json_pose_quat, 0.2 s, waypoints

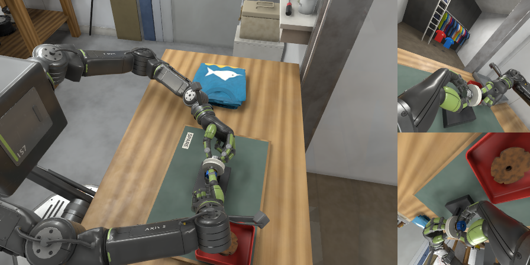R 593 33 93, -30 95 0, 2 0 -100, 20, tips 15 30 123, 24 65 125, 6 65 125, -10 43 56, -22 41 51. L 590 96 94, 2 -97 -24, -100 0 -6, 15, tips 15 -32 124, 24 -62 125, 6 -62 125, -10 -43 56, -22 -42 51. Base. Camera 664 -398 742, -16 65 -74, 97 25 1
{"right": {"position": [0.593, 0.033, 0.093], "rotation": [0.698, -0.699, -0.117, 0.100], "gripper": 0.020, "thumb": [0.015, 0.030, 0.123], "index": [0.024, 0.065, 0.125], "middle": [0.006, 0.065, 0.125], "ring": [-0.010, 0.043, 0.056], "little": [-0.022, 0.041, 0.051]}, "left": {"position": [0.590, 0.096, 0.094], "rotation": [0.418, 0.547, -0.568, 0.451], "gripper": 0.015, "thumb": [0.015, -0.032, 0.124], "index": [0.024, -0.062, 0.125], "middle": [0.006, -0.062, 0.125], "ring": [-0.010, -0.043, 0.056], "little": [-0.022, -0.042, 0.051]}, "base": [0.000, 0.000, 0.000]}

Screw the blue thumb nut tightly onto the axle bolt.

{"right": {"position": [0.594, 0.033, 0.093], "rotation": [0.698, -0.700, -0.114, 0.104], "gripper": 0.005, "thumb": [0.017, 0.040, 0.120], "index": [0.023, 0.060, 0.124], "middle": [0.006, 0.060, 0.123], "ring": [-0.010, 0.044, 0.056], "little": [-0.021, 0.040, 0.052]}, "left": {"rotation": [0.412, 0.544, -0.573, 0.454], "gripper": 0.000, "thumb": [0.015, -0.047, 0.119], "index": [0.022, -0.053, 0.122], "middle": [0.006, -0.054, 0.121], "little": [-0.021, -0.041, 0.051]}}
